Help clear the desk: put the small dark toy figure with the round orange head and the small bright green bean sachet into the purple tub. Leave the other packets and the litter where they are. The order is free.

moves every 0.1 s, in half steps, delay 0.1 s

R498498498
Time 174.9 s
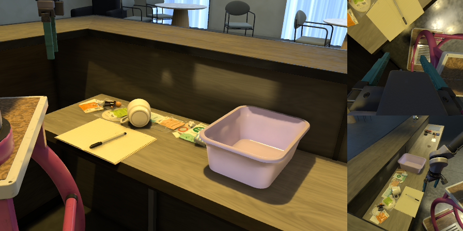C524 R421555481500600500521500402080e417424411

R502504508
R506516521
R514532540500498500500
R519546557500494498500
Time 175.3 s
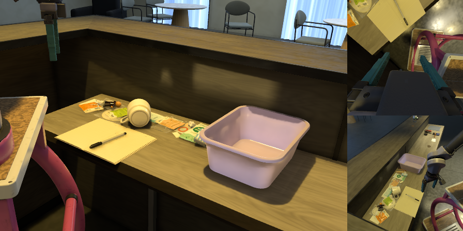C524 R422559486500600500522500402080e417427417

R524556571502490498500
R525558577502488498500
R527560578502488498500
R528562580502488500500
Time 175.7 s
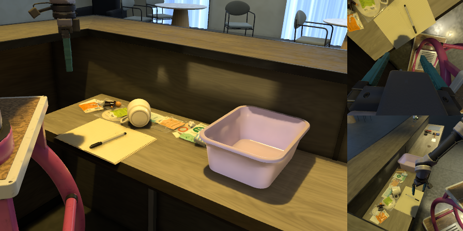C524 R427570500501600500528499404080e419435431

R528562580502486500500
R528562580504486497500
R528562580504488497500
R527560578502488498500
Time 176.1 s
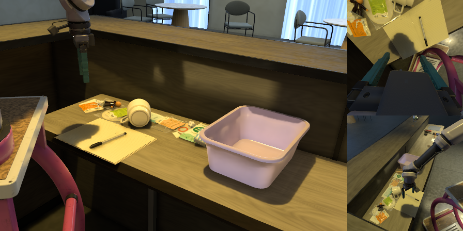C524 R434586520502600501539500408080e425454451

R527560578502488498500
R526560581504488497500
R528562580504488497500
R527560578502488498500
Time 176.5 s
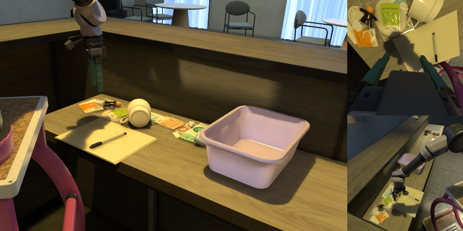C524 R440600538504600502547500412080e429473463

R526558574502488500500
R524554573502490500500
R520544559504494497500
R512530540
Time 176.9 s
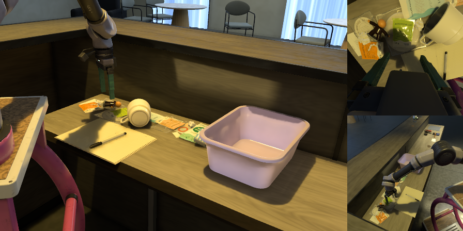C524 R445612553504600502553499415080e432494471

R506514521502498500500
hold
R500498500
hold
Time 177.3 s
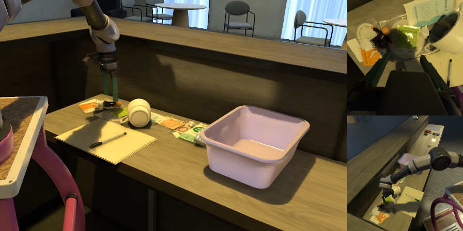C524 R446614556504600503554500416080e432499473

hold
hold
hold
R499494496
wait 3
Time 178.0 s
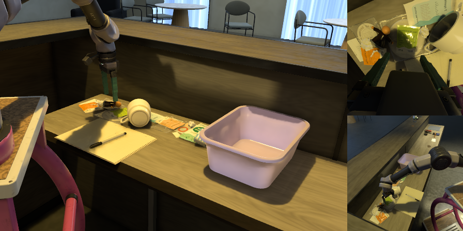C524 R446614556504600503554500416080e432498472

R497512496
R499528494
R499546494500502500500
R501556494
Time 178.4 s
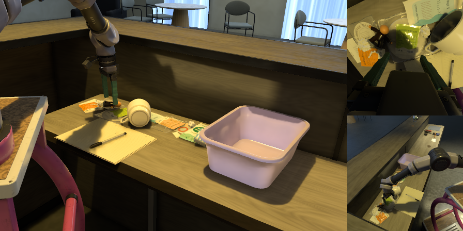C524 R446620555504600503553500415080e432502473

R501552494
R501538496
R500526498
R500522498
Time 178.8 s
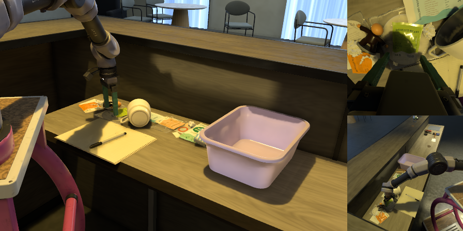C524 R446630555504600503553500415080e432510474

R500510500
hold
hold
hold
R500502498
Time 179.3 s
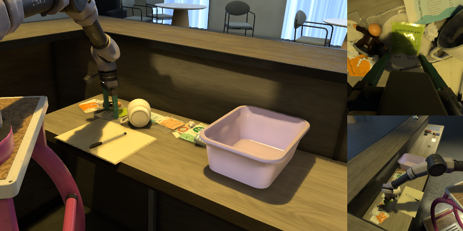C524 R447632555504600503553500415080e433511475

R500504498500500500494
R500502498
hold
R500498498
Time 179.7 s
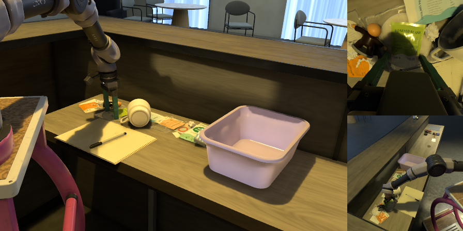C524 R447633555504600503553500415074e433512475

R500498498500500500494
hold
R500496498500500500494
hold
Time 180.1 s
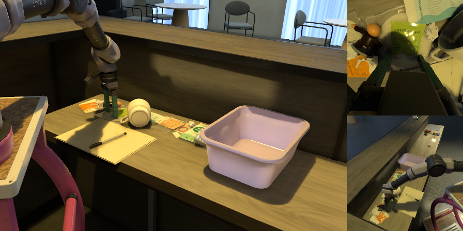C524 R447633555504600502553500415062e433513475

R500498498502500500494
hold
R498496498500500500494
R498496498
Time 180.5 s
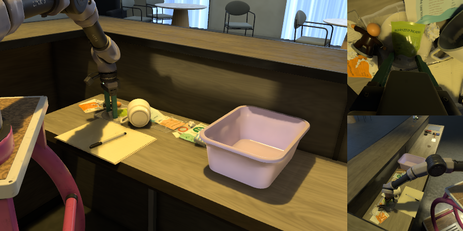C524 R447633555504600503553500415051e433512475

R500498498500500500494
R500498498
hold
hold
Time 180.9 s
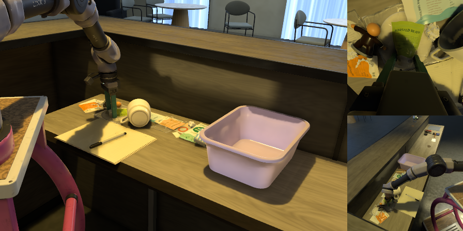C524 R447633555504600503553500415045e433512475

hold
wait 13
R500496498500500500497
hold
hold
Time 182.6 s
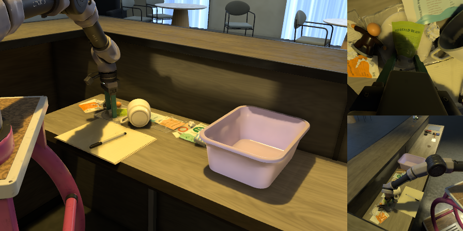C524 R447633555504600503553500415045e433512475

hold
hold
R500498498500500500497
hold
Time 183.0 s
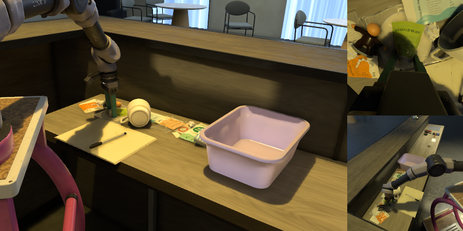C524 R447633555504600503553500415039e433513475

R500496498500500500497
R498496498
R498496498502500500497
hold
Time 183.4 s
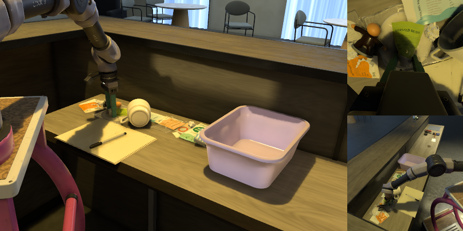C524 R447633555504600502553500415036e433513475

R500496498500500500497
R500498498
hold
hold
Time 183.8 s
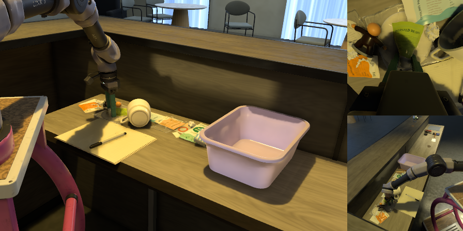C524 R447633555504600503553500415030e433512475

hold
hold
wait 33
R500496498500500500497
R500492498
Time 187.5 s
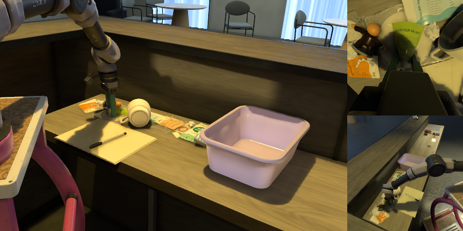C524 R447633555504600503553500415030e433512475

R500488498
hold
hold
R500498498500500500497
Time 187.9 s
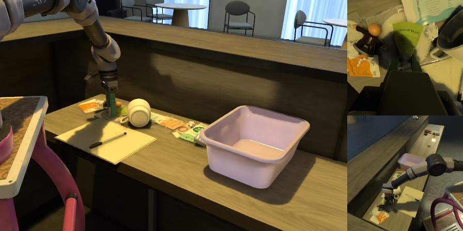C524 R447631555504600503553500415027e433511475

hold
R500496498502500500497
R498496498
R498496498500500500497
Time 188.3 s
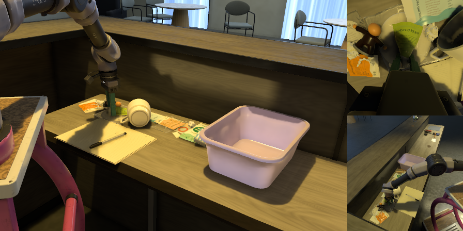C524 R447631555504600503553501415021e433511475

hold
R500498498500500500497
hold
R500496498500500500497
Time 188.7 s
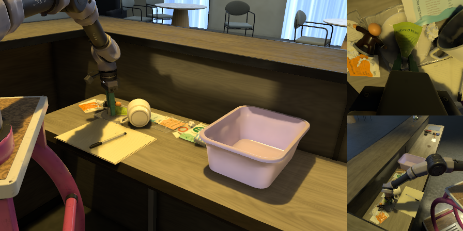C524 R447632555504600503553500415016e433511475

hold
R500496498500500500497
hold
R500498498500500500497
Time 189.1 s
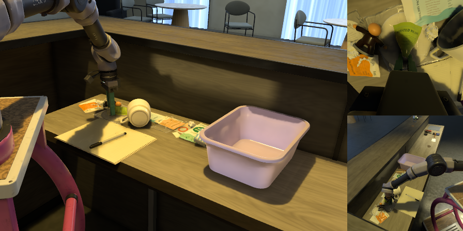C524 R447631555504600503553500415010e433511475

hold
R498498498500500498497
hold
R498496498
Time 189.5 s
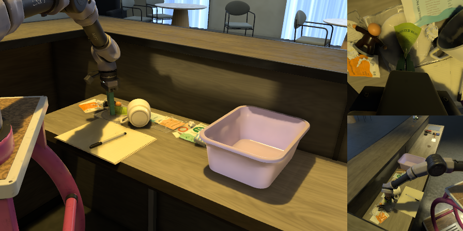C524 R446632555505600502553499415002e432512475

R502488498
R502478500
R502466500502500500507
R502458500
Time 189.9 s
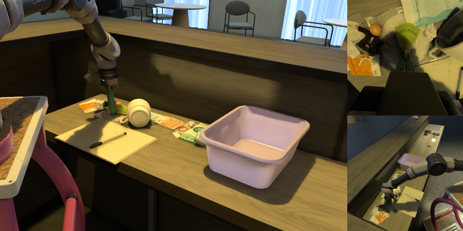C524 R447628555505600503553500415002e432508474

R502442500
R500426500
R497418496
R495422495
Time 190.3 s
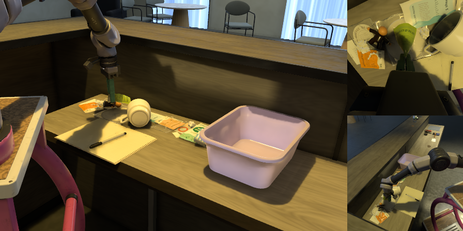C524 R447614555505600503553500415003e432497472

R497438494
R497456496
R498474498
hold
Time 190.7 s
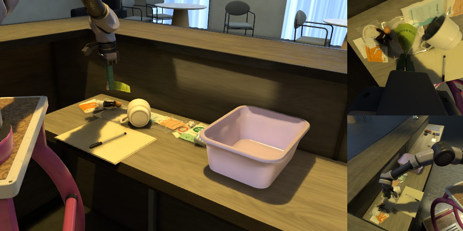C524 R447604555505600503553500415003e432491470

hold
hold
hold
hold
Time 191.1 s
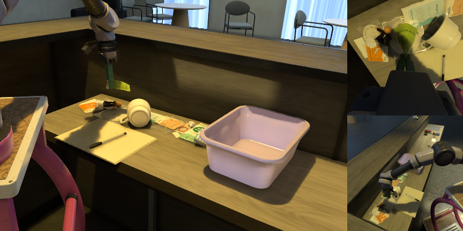C524 R447604555505600503553500415003e432491470

hold
hold
hold
hold
hold
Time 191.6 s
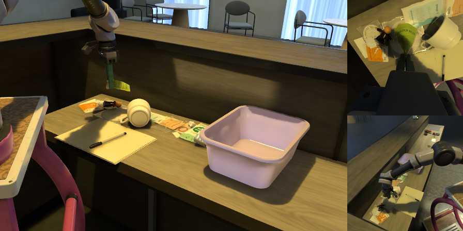C524 R447604555505600503553500415003e432491470

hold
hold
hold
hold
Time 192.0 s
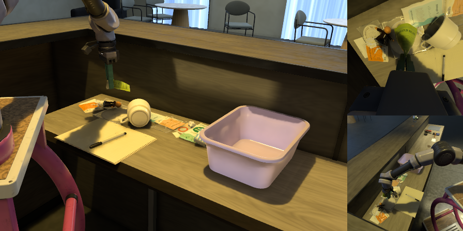C524 R447604555505600503553500415003e432491470

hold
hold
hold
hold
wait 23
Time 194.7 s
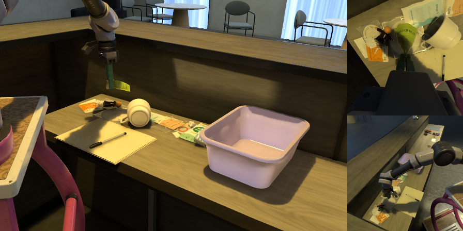C524 R447604555505600503553500415003e432491470

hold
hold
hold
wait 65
R500478498
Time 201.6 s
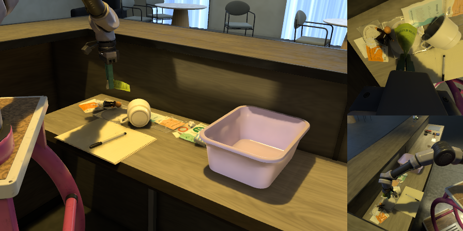C524 R447604555505600503553500415003e432491470

R499456496
R503428493
R512410488500502500500
R530404476500504500500
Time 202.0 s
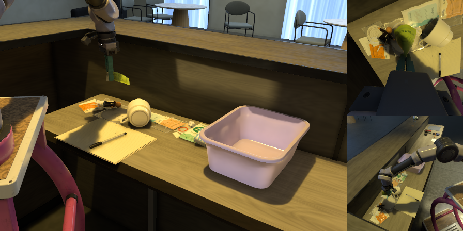C524 R448591554505600503553500415003e432481467

R547414460498504500500
R565438447498504500500
R578462438500506500500
R587480432500506500500
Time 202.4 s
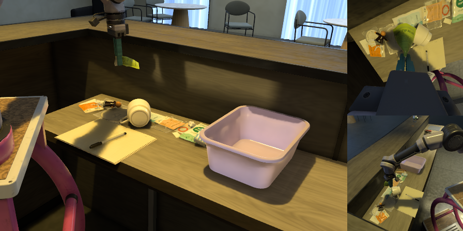C524 R462577544505600503549500413003e438468458

R587492432500504500500
R587498432500504500500
R586498430500506500500
R586496430498506500500
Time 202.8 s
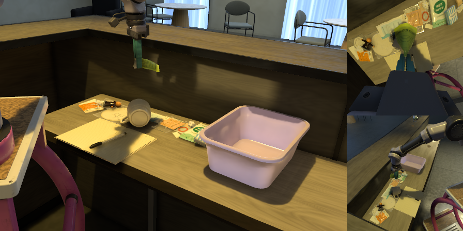C524 R481576529505600503546501411003e448461451

R587496432498506500500
R587498432
R587498432500504498500
R585498433500506498500
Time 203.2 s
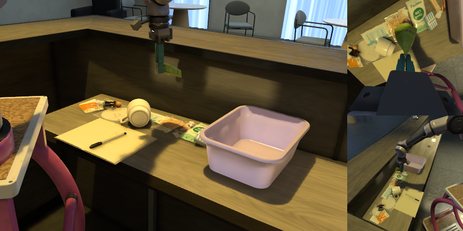C524 R500576515505600502543500410003e458458444

R585496433500506500500
R587496432500504500500
R587496432500504500500
R587498432500506500500
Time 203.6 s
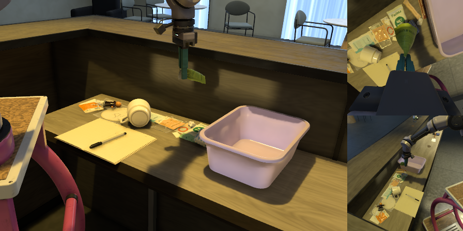C524 R519576501505600502540500408003e468457436

R587498432500506500500
R585498433500504498500
R587496432500504498500
R587498432500506500500
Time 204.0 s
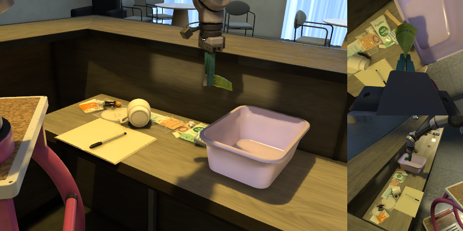C524 R538576486505600502536500407003e477458429

R585502433500506500500
R583514435500506500500
R578528438
R565556447500504500500
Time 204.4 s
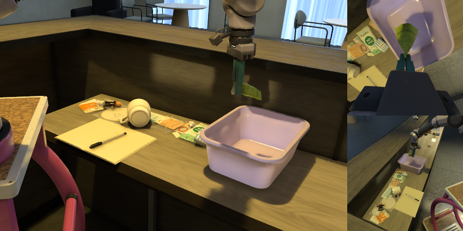C524 R557580472504600501532500405003e488464423

R548578462502504498500
R528598478
R508602490500502498500
R497606496
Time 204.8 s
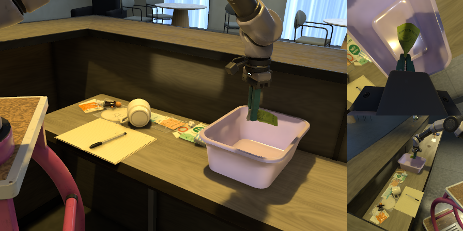C524 R564600467505600501530500405003e497477423

R491604498
R487592494
R483576495
R481560496
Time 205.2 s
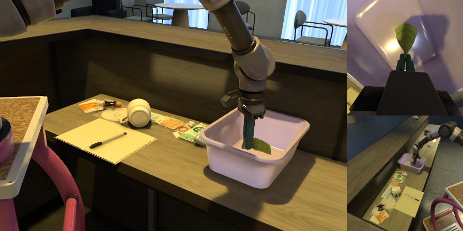C524 R562621466505600501530500405003e501489426

R481548496
R485536495
R485530495500500500537
R489516498
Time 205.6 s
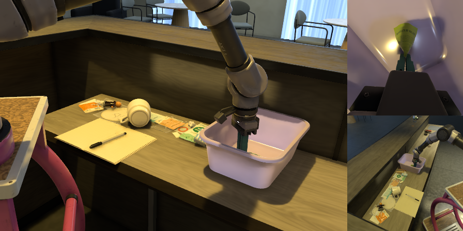C524 R559630465505600501530500405003e502494428

hold
hold
hold
hold
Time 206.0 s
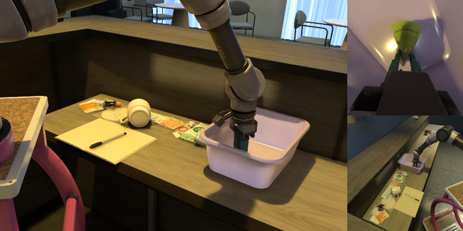C524 R558631465505600501530500405040e502494428

hold
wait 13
R498480498
R498458498
R498430500
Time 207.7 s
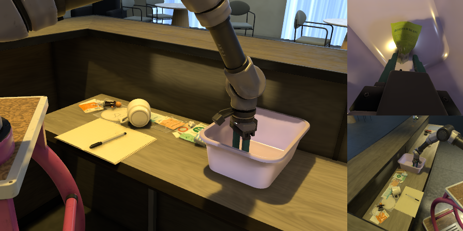C524 R558627465505600501530500405040e501491427

R496412503500500500497
R486398511500498500500
R474400521500494500500
R456412537500488500500
